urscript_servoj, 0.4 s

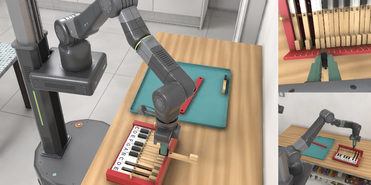R joints 38 61 51 0 67 151, 543 -467 127, 0 0 -100, 16 99 0, 11. Torso joints 483. Base. Camera 610 -1197 965, -16 76 -63, 98 20 -1
servoj([0.6703, 1.0661, 0.8971, -0.0013, 1.1744, 2.6278])
rq_move(229)
set_torso([0.483])
set_base([0.000, 0.000, 0.0000])

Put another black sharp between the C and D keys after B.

servoj([0.7740, 0.9666, 1.1252, -0.0031, 1.0493, 2.5250])
rq_move(255)
set_base([0.000, 0.000, 0.0001])
